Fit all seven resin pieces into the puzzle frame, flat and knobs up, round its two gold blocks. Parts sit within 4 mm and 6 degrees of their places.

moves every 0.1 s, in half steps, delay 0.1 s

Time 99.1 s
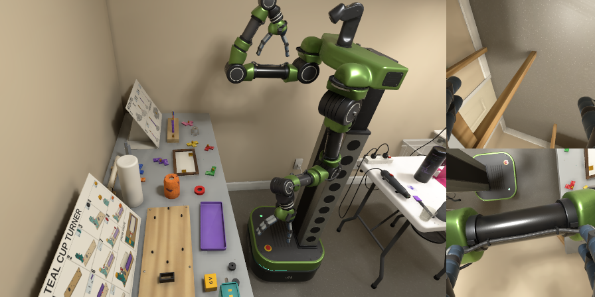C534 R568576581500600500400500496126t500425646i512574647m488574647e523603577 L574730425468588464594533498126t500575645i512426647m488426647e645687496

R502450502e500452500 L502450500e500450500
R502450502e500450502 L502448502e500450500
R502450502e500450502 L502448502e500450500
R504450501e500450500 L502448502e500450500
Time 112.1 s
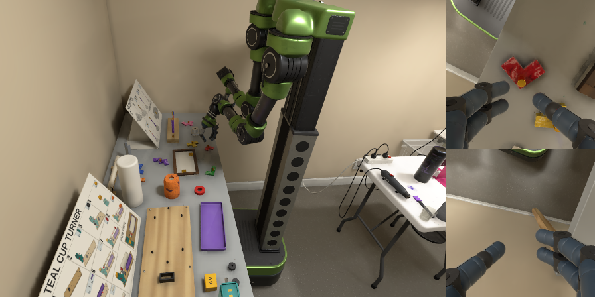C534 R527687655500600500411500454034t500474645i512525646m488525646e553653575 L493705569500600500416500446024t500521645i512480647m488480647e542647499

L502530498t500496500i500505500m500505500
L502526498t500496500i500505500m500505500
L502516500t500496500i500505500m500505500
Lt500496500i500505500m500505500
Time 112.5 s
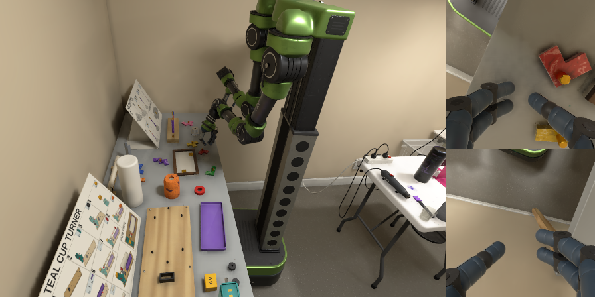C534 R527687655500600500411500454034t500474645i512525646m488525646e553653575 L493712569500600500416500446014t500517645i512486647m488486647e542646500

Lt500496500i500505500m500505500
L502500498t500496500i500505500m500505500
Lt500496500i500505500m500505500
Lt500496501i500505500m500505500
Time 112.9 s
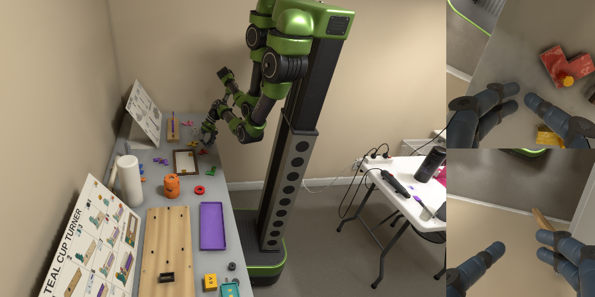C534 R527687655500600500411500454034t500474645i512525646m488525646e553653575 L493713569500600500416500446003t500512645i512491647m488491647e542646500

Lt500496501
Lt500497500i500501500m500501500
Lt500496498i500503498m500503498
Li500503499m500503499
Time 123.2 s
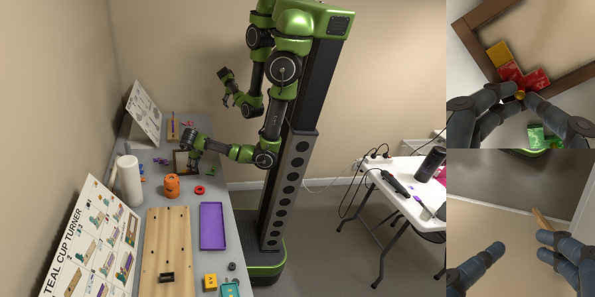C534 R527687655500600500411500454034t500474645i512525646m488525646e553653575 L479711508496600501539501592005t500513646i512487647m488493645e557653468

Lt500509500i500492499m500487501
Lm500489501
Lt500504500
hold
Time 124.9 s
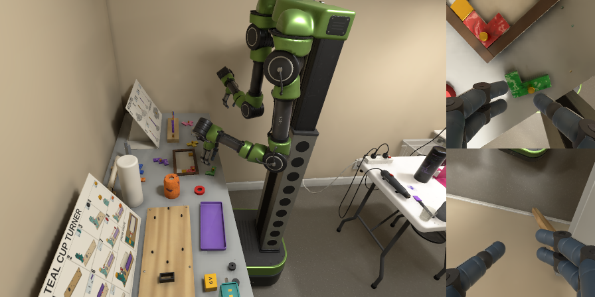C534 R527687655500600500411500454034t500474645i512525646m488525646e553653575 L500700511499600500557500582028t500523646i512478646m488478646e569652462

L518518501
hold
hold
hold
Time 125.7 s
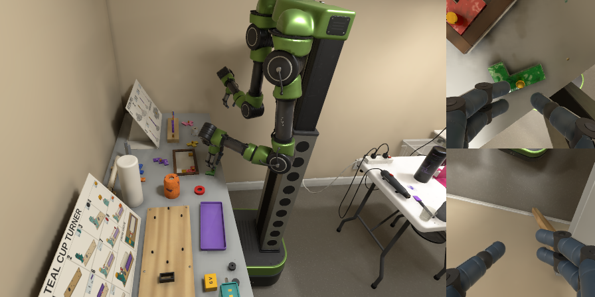C534 R527687655500600500411500454034t500474645i512525646m488525646e553653575 L505706512500600500560500580023t500520646i512480646m488480646e572651461

L502530500t500495500i500504500m500504500
L502526500t500495500i500504500m500504500
L502518500t500495500i500504500m500504500
Lt500495500i500504500m500504500
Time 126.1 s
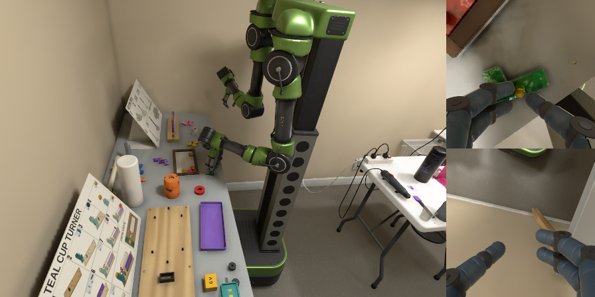C534 R527687655500600500411500454034t500474645i512525646m488525646e553653575 L505712512500600500561500579011t500513646i512485646m488485646e572651461

Lt500495500i500504500m500504500
Lt500499499i500501500m500504500
Lt500500499i500499500m500504500
Lm500504501
Lm500504500
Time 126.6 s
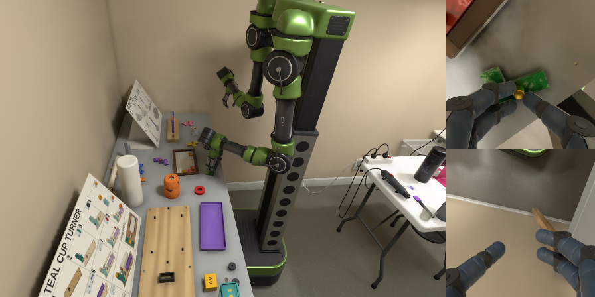C534 R527687655500600500411500454034t500474645i512525646m488525646e553653575 L505712512500600500561500579006t500511646i512486647m488489646e572651461

Lm500505500
Lt500497499i500503499m500502499
Lm500501499
Lt500496499i500504499
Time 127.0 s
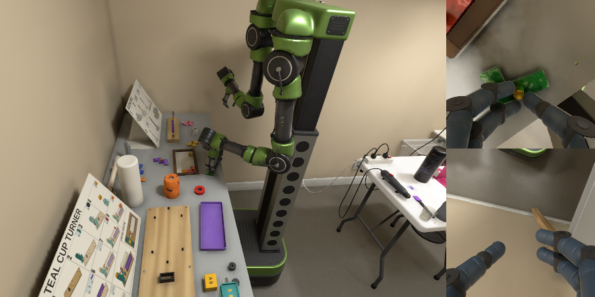C534 R527687655500600500411500454034t500474645i512525646m488525646e553653575 L505712512500600500561500579003t500511645i512486647m488494647e572651461

hold
hold
L502480498i500504499
L500460500502502502500
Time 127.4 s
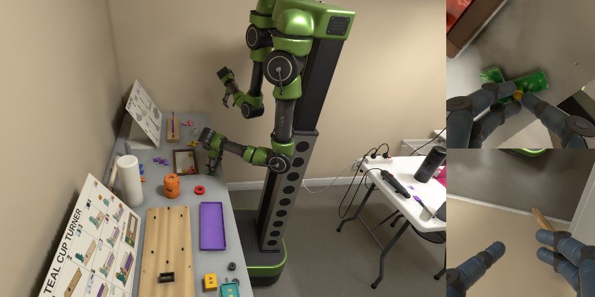C534 R527687655500600500411500454034t500474645i512525646m488525646e553653575 L505712512500600500561500579002t500509645i512486647m488495646e572651461

L493448503509516513500m500501500
L483450507517532527500
L476458511527546546500
L470466514531552557500
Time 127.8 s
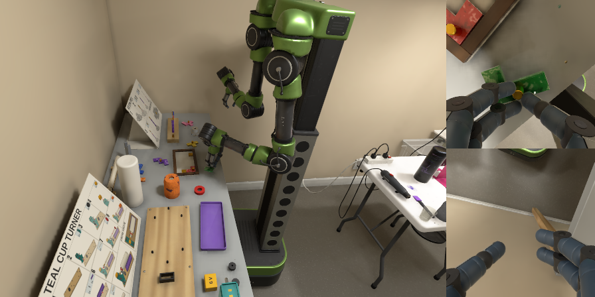C534 R527687655500600500411500454034t500474645i512525646m488525646e553653575 L503705513493600505567501574001t500509645i512486647m488495646e573651460

L463474519524562563500
L454478523512570561500
L446482529495576558500
L444488529483578552500
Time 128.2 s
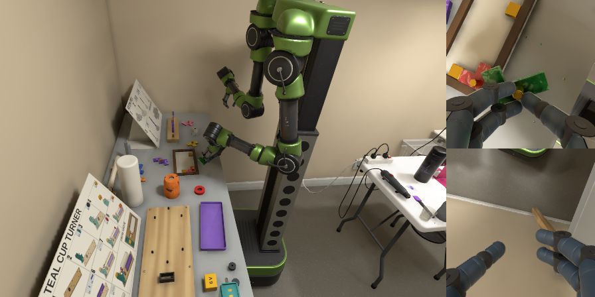C534 R527687655500600500411500454034t500474645i512525646m488525646e553653575 L497700516468591524584516552001t500509645i512486647m488495646e579650458

L443492531473578548500
L443494531464578544500
L443494531458578538500
L444496529454578535500
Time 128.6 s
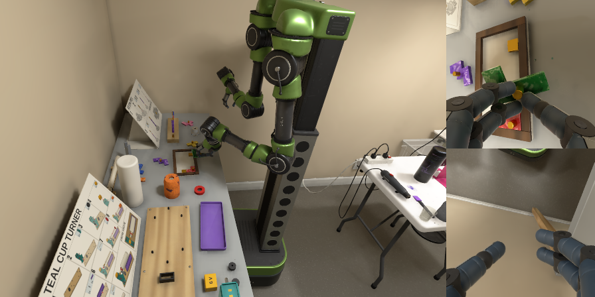C534 R527687655500600500411500454034t500474645i512525646m488525646e553653575 L487698521454582534588547505001t500509645i512486647m488495646e570652460

L444498529454578535500
L445498531454578535500
L445498531453578533500
L443498531451578532500
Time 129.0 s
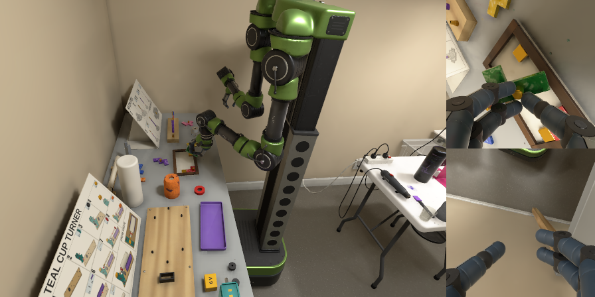C534 R527687655500600500411500454034t500474645i512525646m488525646e553653575 L475698527453581534561558446001t500509645i512486647m488495646e559653466

L441502532450578528500
L439504532449578520500
L441506532445574500500
L443506531441566481500
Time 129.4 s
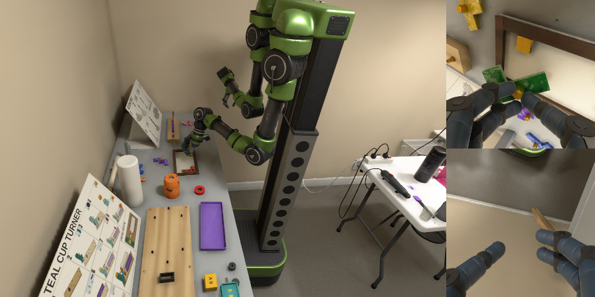C534 R527687655500600500411500454034t500474645i512525646m488525646e553653575 L464698533455584532517543411001t500509645i512486647m488495646e550653474

L446510529442558460500
L454516525444550450500
L465518519455540454500i500505498
L478516512469530465500
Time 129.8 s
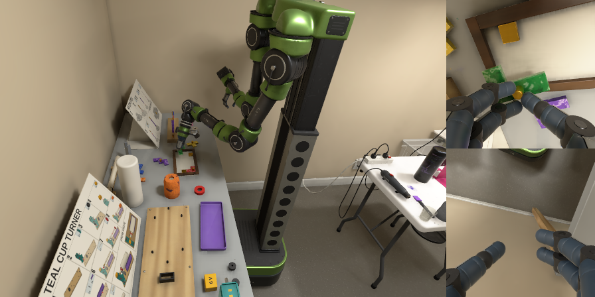C534 R527687655500600500411500454034t500474645i512525646m488525646e553653575 L455701538482598513485510402001t500509645i512486647m488495646e531647491

L491510504484516479500
hold
L504498497500502498500
L504498497
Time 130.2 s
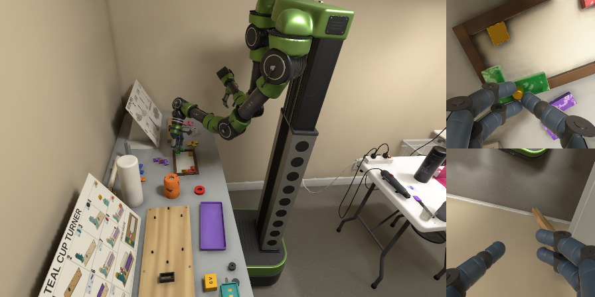C534 R527687655500600500411500454034t500474645i512525646m488525646e553653574 L452704540500600500473500404001t500509645i512486647m488495646e521641499

hold
L500502498
L501510496507494497500
L501520494513490493500
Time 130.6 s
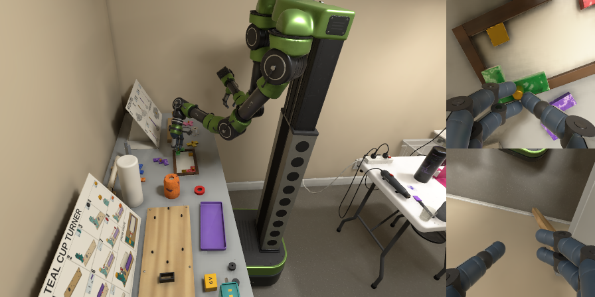C534 R527687655500600500411500454034t500474645i512525646m488525646e553653574 L452704539500600500473500404001t500509645i512486647m488495646e521641499

L500522492513490493500
L501518494
L502514498
L502512498
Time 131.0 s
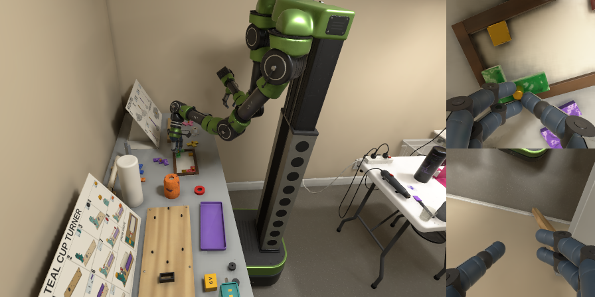C534 R527687655500600500411500454034t500474645i512525646m488525646e553653574 L452707539503600506477507403001t500509645i512486647m488495646e520641498

L502510500
L502510500
L498508500
L496506501
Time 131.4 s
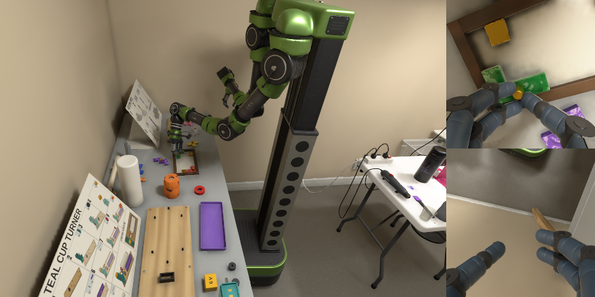C534 R527687655500600500411500454034t500474645i512525646m488525646e553653574 L452709539503600507478507403001t500509645i512486647m488495646e520641498

L496504501
L498502500
hold
L502500498
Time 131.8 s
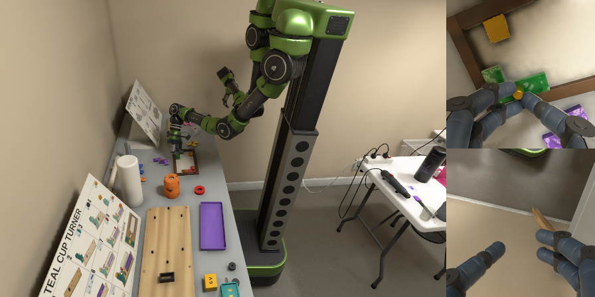C534 R527687655500600500411500454034t500474645i512525646m488525646e553653574 L451711539503600507478507403001t500509645i512486647m488495646e519640499

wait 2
Lt500499500i500502500
Lt500501500i500501500
Lt500502500i500499500m500498500
Lt500503500i500497500m500497500
Lt500504500i500496500m500495500
Lt500508500i500492499m500488500
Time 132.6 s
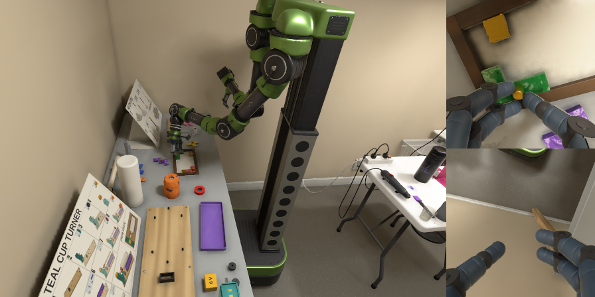C534 R527687655500600500411500454034t500474645i512525646m488525646e553653575 L451711539503600507478507403004t500511645i512485647m488494646e519640498

Lt500513501i500491500m500486501
Lt500513501i500495500m500488501
Lt500511500i500499500
Lt500508500
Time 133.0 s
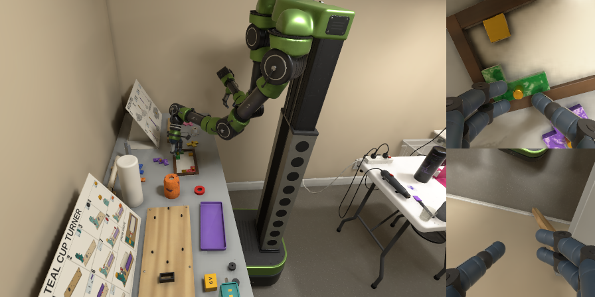C534 R527687655500600500411500454034t500474645i512525646m488525646e553653574 L451711539503600507478507403025t500521645i512477647m488481646e519640498

Lt500504500
Lt500499500i500501500
L502488498t500497500
L502470500t500496500
L497454494505492507500
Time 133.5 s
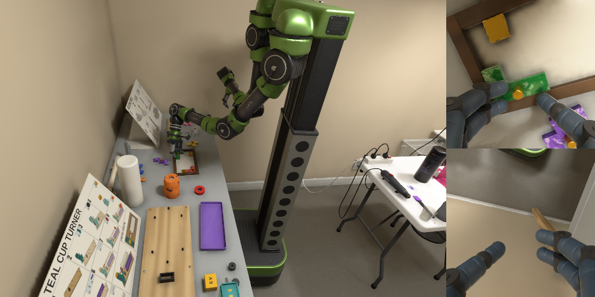C534 R527687655500600500411500454034t500474645i512525646m488525646e553653574 L451710539503600507478507403031t500526645i512478646m488478647e519640498

L490450488514474520500
L480452481524452530500
L468452482531434537500
L457456490537424534500
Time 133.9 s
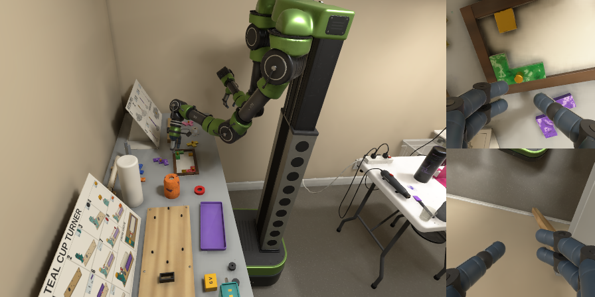C534 R527687655500600500411500454034t500474645i512525646m488525646e553653574 L449704538495599511486511402028t500523645i512478646m488478647e523643494

L447466500540416527500
L441478509539412515500
L437486512539410503500
L437492510539410491500
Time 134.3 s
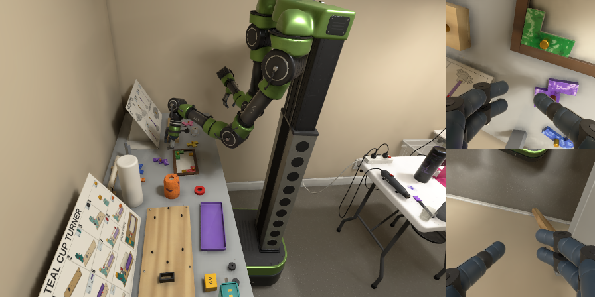C534 R527687655500600500411500454034t500474645i512525646m488525646e553653575 L441697538468592524527533410028t500523645i512478646m488478647e524644491

L440496505535410483500
L443496503532410476500
L447498502529410470500
L453500499526410465500
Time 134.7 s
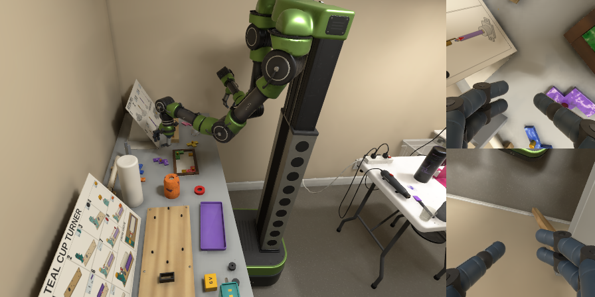C534 R527687655500600500411500454034t500474645i512525646m488525646e553653575 L428695540459589522575546453028t500523645i512478646m488478647e513639493

L460500493522410463500
L467500488519410462500
L474502481518410464500
L478504472516408466500
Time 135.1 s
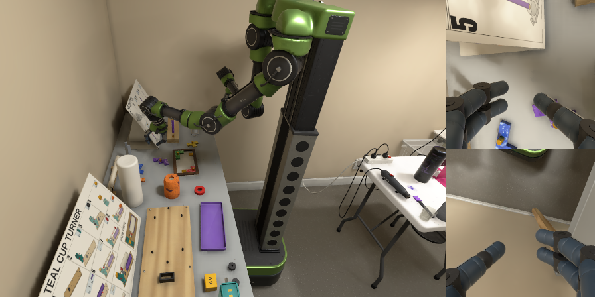C534 R527687655500600500411500454034t500474645i512525646m488525646e553653574 L420696539469594515595531507028t500523645i512478646m488478647e500630494

L481504465517408470500
L482502461516406477500
L482500457517404481500
L483500454515404483500
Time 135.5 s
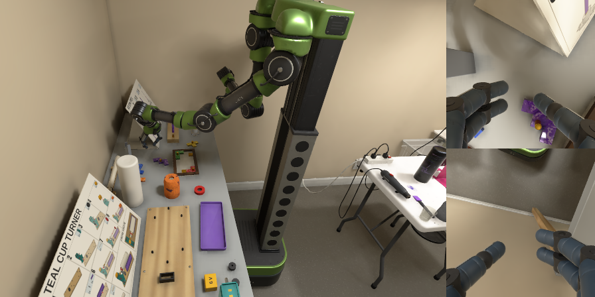C534 R527687655500600500411500454034t500474645i512525646m488525646e553653574 L416697534480597510579510560028t500523645i512478646m488478647e494627490

L485496452511404482500
L488496447506404478500
L489496441502404477500
L492502434499404476500
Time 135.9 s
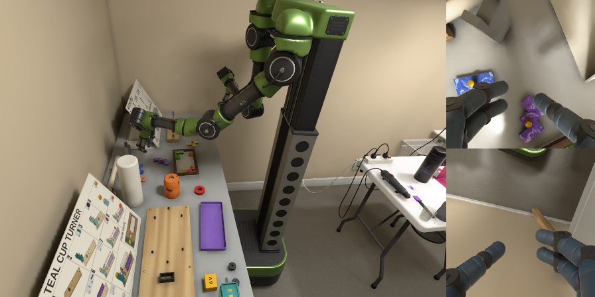C534 R527687655500600500411500454034t500474645i512525646m488525646e553653574 L413697525487599506532499595028t500523645i512478646m488478647e498631483

L491506430495404476500
L489516433494404481500
L481526443496402489500
L478530457497414496500
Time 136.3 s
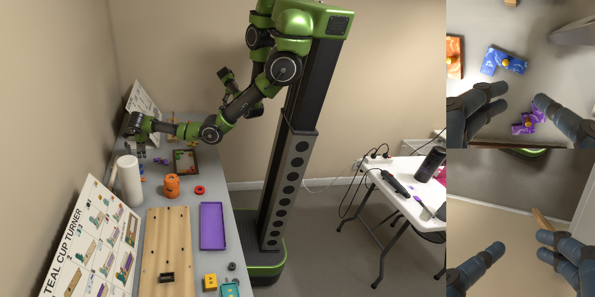C534 R527687655500600500411500454034t500474645i512525646m488525646e553653575 L411698514500600500474500596028t500523645i512478646m488478647e501634479

L477528478500432502500
L484520491501458506500
L492510500501478506500
hold
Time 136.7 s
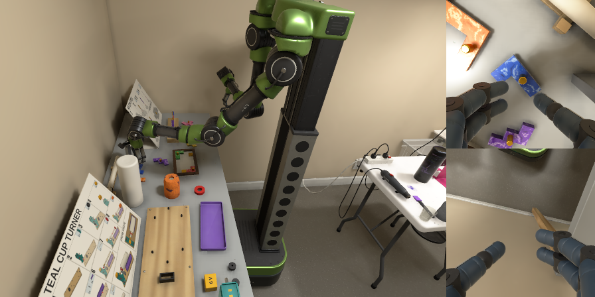C534 R527687655500600500411500454034t500474645i512525646m488525646e553653575 L407703508501600501435500576028t500523645i512478646m488478647e503636478

hold
hold
L502514500t500497500i500504500m500504500
L502528500t500496500i500505500m500505500
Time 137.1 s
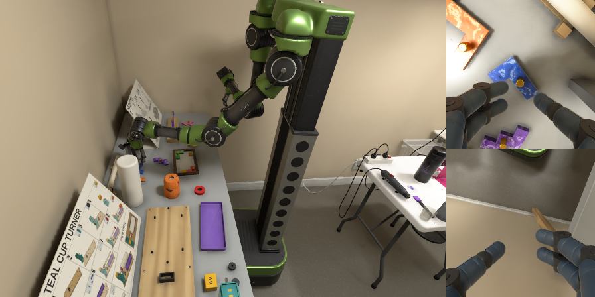C534 R527687655500600500411500454034t500474645i512525646m488525646e553653574 L407704509500600501432499573028t500523645i512478646m488478647e503636479

L504534499m500505500
L502530500498500500500t500496500i500505500m500505500
L502528500t500496500i500505500m500505500
L502524500t500496500i500505500m500505500
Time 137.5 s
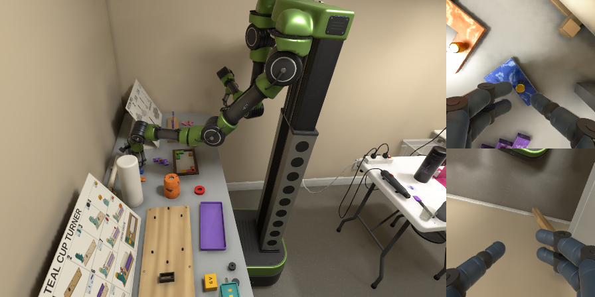C534 R527687655500600500411500454034t500474645i512525646m488525646e553653574 L407708509500600501432500573020t500520645i512482646m488483647e502635479

L504516497t500496500i500505500m500505500
Lt500496500i500505500m500505500
L504502497t500496500i500505500m500505500
Lt500496501i500505500m500506500
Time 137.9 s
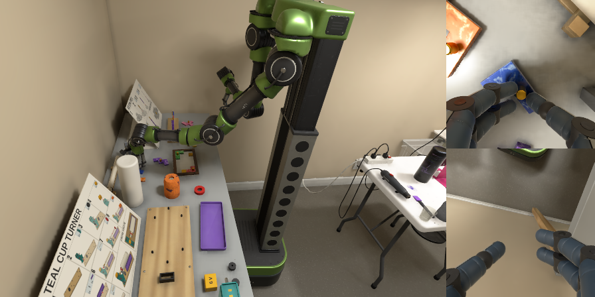C534 R527687655500600500411500454034t500474645i512525646m488525646e553653574 L407712509500600500432500573008t500514645i512489647m488489647e501635479

Lt500501500i500501500m500503500
Lt500497499i500503499m500502499
Lt500497498i500503498
Lt500495498i500505498m500502499
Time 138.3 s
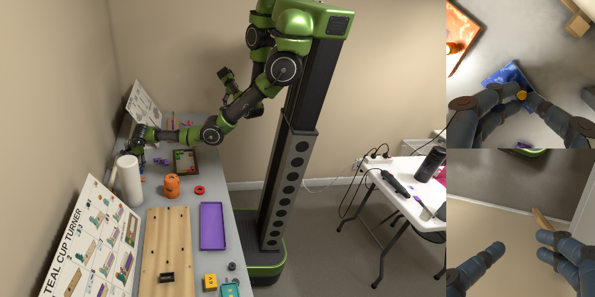C534 R527687655500600500411500454034t500474645i512525646m488525646e553653574 L407712509500600500432500573005t500514646i512490647m488494647e501635479

hold
L502494500
L502478500
L506458499502502500500
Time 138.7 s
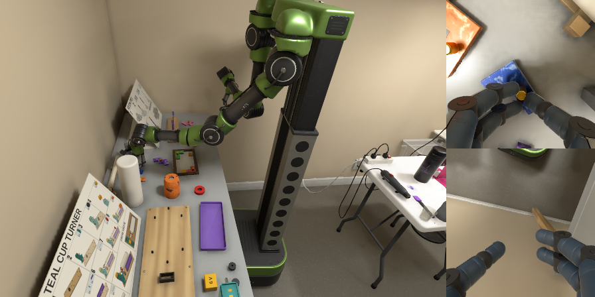C534 R527687655500600500411500454034t500474645i512525646m488525646e553653575 L407713509500600500432500573003t500512645i512490647m488496646e501635479

L524440499500514500500
L551434498500530500500
L587442500500552500500
L616454500500570500500
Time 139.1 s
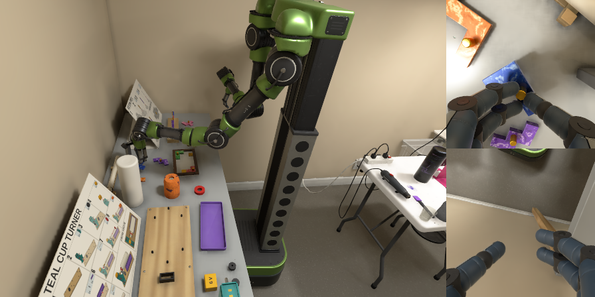C534 R527687655500600500411500454034t500474645i512525646m488525646e553653575 L412703509499600500441500580002t500512645i512490647m488496646e506638478

L633470501500582498500
L639482502500588498500
L639494502502590498500
L639502504502592498500
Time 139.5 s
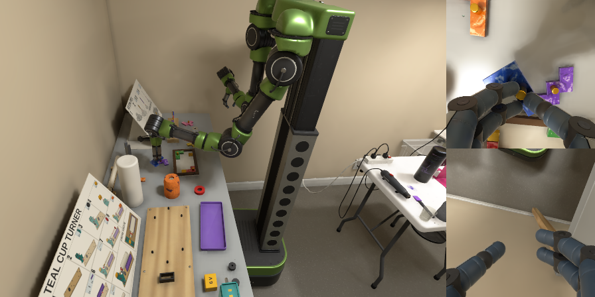C534 R527687655500600500411500454034t500474645i512525646m488525646e553653575 L435697510499600499485500599002t500512645i512490647m488496646e521646475

L641512504502588498500
L637520502500580498500
L608530502499560496500
L573532500499540496500
